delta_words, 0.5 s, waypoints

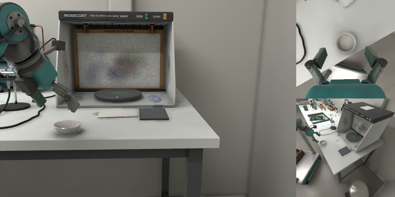R -221 167 644, 24 83 50, 90 0 -43, 96. Camera 243, 0 22 98, 100 -1 0

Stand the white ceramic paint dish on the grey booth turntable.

R right 3 down 13 away 6
